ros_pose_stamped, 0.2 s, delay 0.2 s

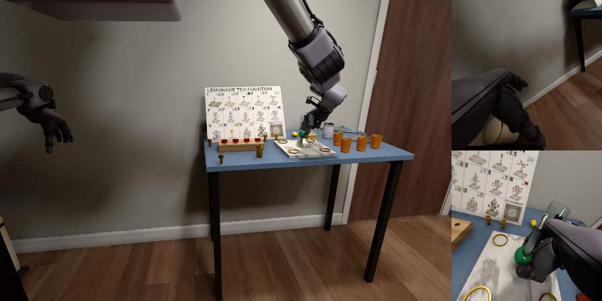R 496 -606 80, 9 31 -95, 97 -26 1, 36, tips 15 20 124, 23 72 125, 5 71 125, -12 43 56, -28 40 51. L 346 344 125, 0 0 -100, -100 0 0, 96, tips 15 12 123, 26 -105 124, 5 -106 125, -16 -106 122, -40 -102 103. Base. Camera -473 -143 361, 94 -10 -33, -11 -99 -1
right_pose: {position: {x: 0.4959, y: -0.6062, z: 0.0801}, orientation: {x: -0.782, y: -0.602, z: -0.133, w: 0.097}}
right_gripper: {position: 0.0359}
right_thumb: {thumb_x: 0.0147, thumb_y: 0.0202, thumb_z: 0.1242}
right_index: {index_x: 0.0227, index_y: 0.0716, index_z: 0.1251}
right_middle: {middle_x: 0.0050, middle_y: 0.0707, middle_z: 0.1246}
right_ring: {ring_x: -0.0118, ring_y: 0.0433, ring_z: 0.0556}
right_little: {little_x: -0.0277, little_y: 0.0400, little_z: 0.0508}
left_pose: {position: {x: 0.3457, y: 0.3436, z: 0.1248}, orientation: {x: 0.707, y: -0.707, z: 0.000, w: 0.000}}
left_gripper: {position: 0.0960}
left_thumb: {thumb_x: 0.0150, thumb_y: 0.0120, thumb_z: 0.1231}
left_index: {index_x: 0.0259, index_y: -0.1054, index_z: 0.1244}
left_middle: {middle_x: 0.0050, middle_y: -0.1062, middle_z: 0.1253}
left_ring: {ring_x: -0.0161, ring_y: -0.1063, ring_z: 0.1217}
left_little: {little_x: -0.0397, little_y: -0.1020, little_z: 0.1032}
base: {forward: 0.0000, left: 0.0000, turn_left: 0.000}

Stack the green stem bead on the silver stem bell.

right_pose: {position: {x: 0.4960, y: -0.6061, z: 0.0805}, orientation: {x: -0.782, y: -0.601, z: -0.133, w: 0.096}}
right_gripper: {position: 0.0414}
right_thumb: {thumb_x: 0.0144, thumb_y: 0.0162, thumb_z: 0.1244}
right_index: {index_x: 0.0228, index_y: 0.0751, index_z: 0.1252}
right_middle: {middle_x: 0.0050, middle_y: 0.0741, middle_z: 0.1250}
right_ring: {ring_x: -0.0116, ring_y: 0.0434, ring_z: 0.0556}
right_little: {little_x: -0.0273, little_y: 0.0394, little_z: 0.0512}
left_pose: {position: {x: 0.3457, y: 0.3438, z: 0.1252}, orientation: {x: 0.707, y: -0.707, z: 0.000, w: 0.000}}
